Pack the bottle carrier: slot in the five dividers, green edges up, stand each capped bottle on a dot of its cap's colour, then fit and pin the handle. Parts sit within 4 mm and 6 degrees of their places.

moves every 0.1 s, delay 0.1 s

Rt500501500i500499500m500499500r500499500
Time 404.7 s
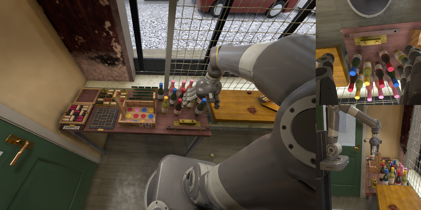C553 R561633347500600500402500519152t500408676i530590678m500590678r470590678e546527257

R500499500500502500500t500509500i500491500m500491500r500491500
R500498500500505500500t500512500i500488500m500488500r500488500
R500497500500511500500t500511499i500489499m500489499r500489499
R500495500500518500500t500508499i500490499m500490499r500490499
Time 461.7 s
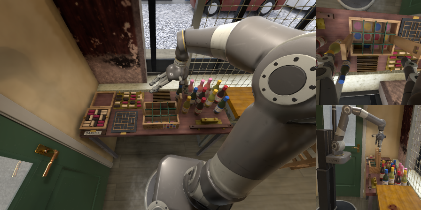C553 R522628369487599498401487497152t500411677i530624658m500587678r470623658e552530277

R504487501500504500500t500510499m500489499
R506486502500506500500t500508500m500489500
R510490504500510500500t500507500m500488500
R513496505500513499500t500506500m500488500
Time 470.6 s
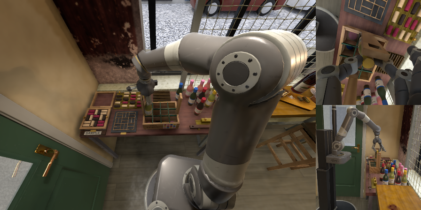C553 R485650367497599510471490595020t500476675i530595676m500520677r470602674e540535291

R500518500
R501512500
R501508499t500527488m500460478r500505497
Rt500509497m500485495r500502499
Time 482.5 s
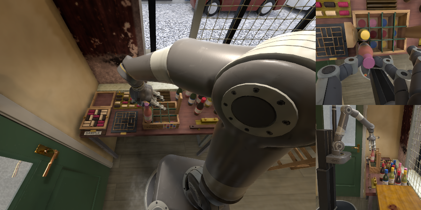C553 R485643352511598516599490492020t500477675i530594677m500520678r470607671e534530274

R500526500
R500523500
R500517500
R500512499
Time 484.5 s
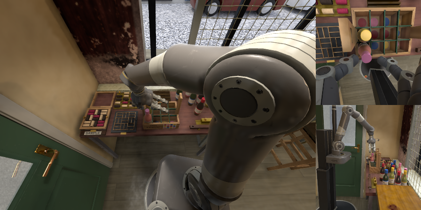C553 R485644352511598517599490492042t500466676i530621660m500531678r470624657e534529272

R516453513499494500500
R525460520498491499500
R534475527497488499500i500501499
R539490531497485500500
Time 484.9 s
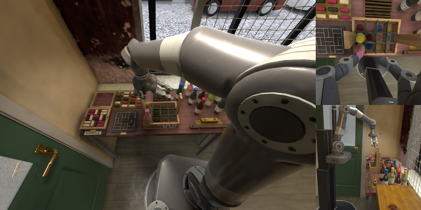C553 R493625359510598516599490504042t500466676i530625657m500531678r470625657e538528268

R543503533497484500500
R544511531498484499500
R544515529498485499500
R544516528498485499500
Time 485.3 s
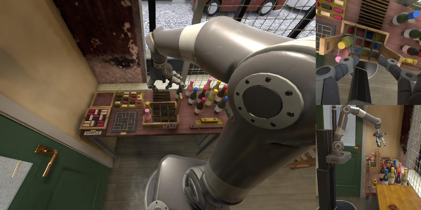C553 R512627372506599514595490528042t500466676i530625657m500531678r470625657e540529275

R544517527498485499500
R545518526499485499500
R545517525499485498500
R545517524498485498500
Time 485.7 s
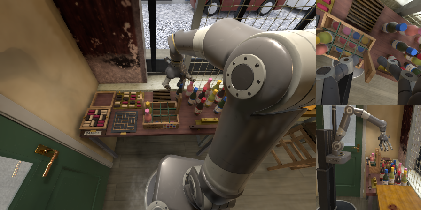C553 R532634384505599512586490550042t500466676i530625657m500531678r470625657e544532286

R546517523498485498500e516510525
R547517522499485498500
R548517520499485498500
R546516518499485498500
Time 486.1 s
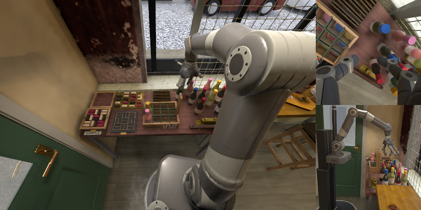C553 R553642395505599509571490569042t500466676i530625657m500531678r470625657e551538297

R541515516499487498500
R535512513500489499500
R524508509500493499500
R514505505500496499500
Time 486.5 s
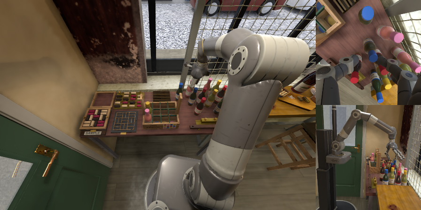C553 R570648401505600508557490582042t500466676i530625657m500531678r470625657e558543304

R505502502
hold
hold
R500500500
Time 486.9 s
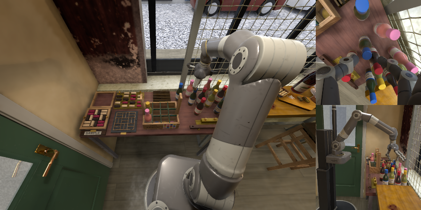C553 R573649402505599509555490583042t500466676i530625657m500531678r470625657e558543305

hold
hold
R500504500
R500509500t500504500m500495500
R500516500
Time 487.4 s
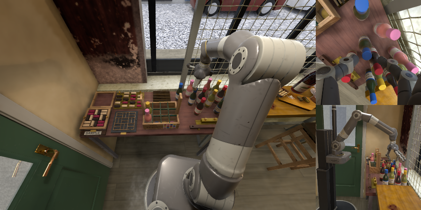C553 R573651402505599509555490583040t500467676i530625657m500530678r470625657e559543306

R501519500t500504500m500495500
R501516500t500504501m500495500
R500511500t500504501m500495500
R500506500t500505500m500495500
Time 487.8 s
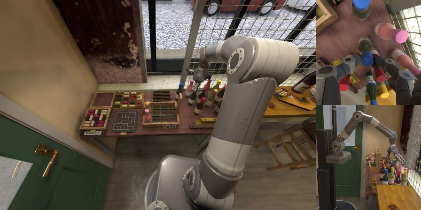C553 R573658402505599508555490583029t500471676i530625657m500524678r470625657e559545308

Rt500506500m500495500
Rt500501500m500495500
Rt500507498i500499501m500489496r500499501
Rt500521492i500495505m500469485r500495504
Rt500534483i500493506m500454471r500493506
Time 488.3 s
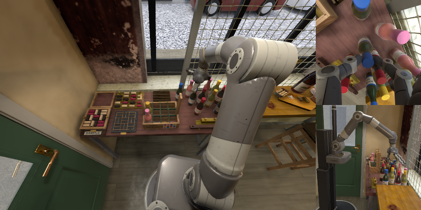C553 R573659402505599509555490583023t500474676i530624657m500520678r470624658e559545308

R500498500t500537481i500492507m500450467r500493506
R500494500i500491507m500449467r500492506
R499487499i500493505r500492506
R498477499i500494504r500492506
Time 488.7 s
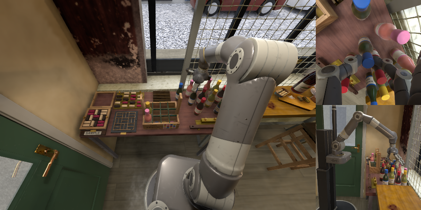C553 R573658402505599509555490583020t500476675i530614666m500519677r470615665e559545307

R494468499i500496503r500492505
R485462498i500495503
R474460496
R464466492i500498501r500495503
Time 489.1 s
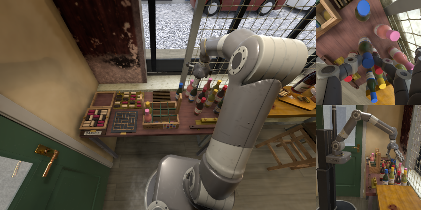C553 R568643401505599509555490583020t500476675i530607671m500519677r470605671e555540301

R458474489i500497501r500494503
R455482486
R454487484i500496502r500496502
R455490481i500494503r500496502
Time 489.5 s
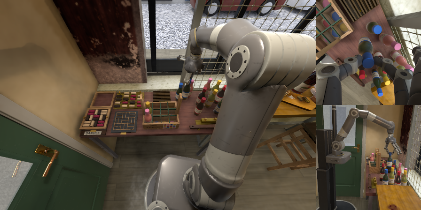C553 R549633396506599509555489583020t500476675i530603673m500519677r470599674e549536294

R455493478
R456494475
R458494472i500497501r500498500
R460494469
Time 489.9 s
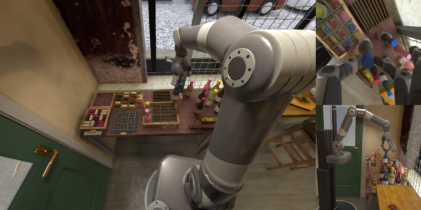C553 R530631386506599509555489583020t500476675i530597675m500519677r470596676e544532286

R462494467
R464494464
R466496462
R469498461
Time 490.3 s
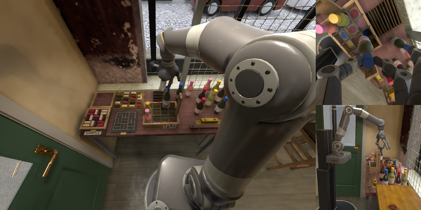C553 R513629371506599509555489583020t500476675i530595676m500519677r470595676e541529274

R472500461
R479505466
R485509474
R492511486
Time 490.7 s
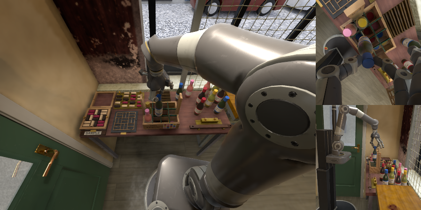C553 R502630355506599509555489583020t500476675i530595676m500519677r470595676e540528266

R497510495
hold
R500500500
hold
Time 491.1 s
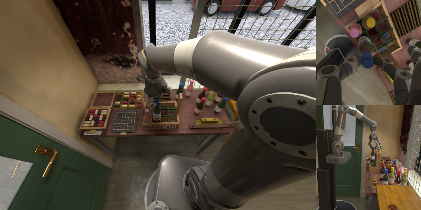C553 R500634353505599509555490583020t500476675i530595676m500519677r470595676e540528266

hold
R500503500
R500508500
R500512499
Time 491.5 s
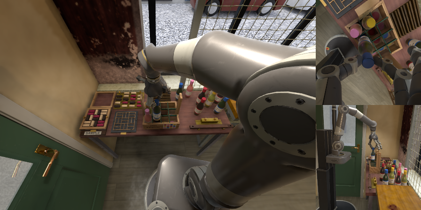C553 R500635353505599509555490583020t500476675i530595676m500519677r470595676e540528267

R501515499
R500518500
R500520500
R500524500
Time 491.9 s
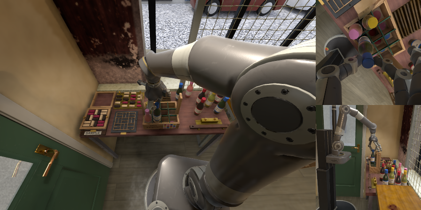C553 R500643353506599508555490583020t500476675i530595676m500519677r470595676e539529271

R500526500
R500523499
R500517499
R500511499
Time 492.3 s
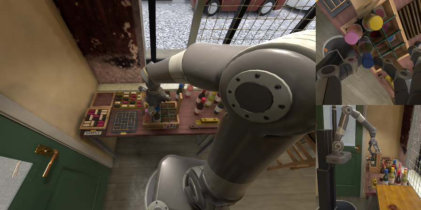C553 R500654352506600508555490583020t500476675i530595676m500519677r470595676e538530277

R501508500t500528488i500499500m500459478
Rt500510497i500499500m500485495
Rt500499500i500501500m500501500
Rt500498500i500501500m500502500
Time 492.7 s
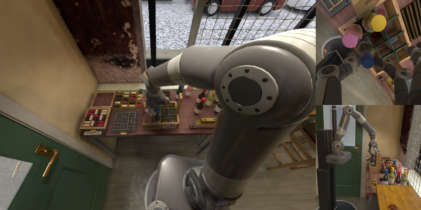C553 R500657353505599509555490583022t500475676i530594676m500520678r470595676e538530278

Rt500497500m500502500
Rt500496500m500503500
Rt500491500i500514492m500510500r500514493
Rt500490500i500519489m500509500r500520489
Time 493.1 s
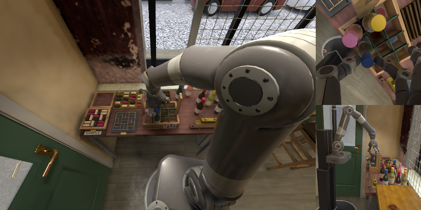C553 R500657353505599509555490583033t500470676i530598674m500526678r470598674e538530278

Rt500494500i500520488m500506500
R500499500t500499500i500516489r500515490
R500494500t500502500i500510492r500511491
R500487500i500506495r500508493
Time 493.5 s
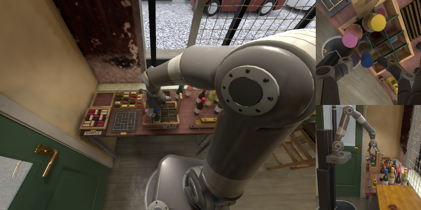C553 R500656353505599509555490583043t500465676i530622660m500531678r470621660e538530277

R500476499
R502466500500499500500i500503497r500505496
R509457501500498500500
R517453502500496499500
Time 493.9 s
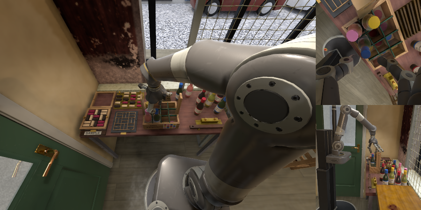C553 R502642353505599509553489584042t500466676i530622659m500531678r470621660e540528269

R528459503499494499500i500504497r500504496
R538468506499492500500
R547483510500490500500i500502498
R552495513500489500500r500504496
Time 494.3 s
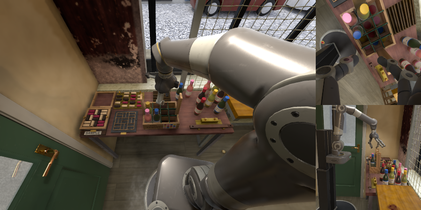C553 R517627356504599510543489590042t500466676i530625657m500531678r470622660e543527259

R552505515499489500500
R550511517500489499500
R549514519500489499500
R547514521500490499500
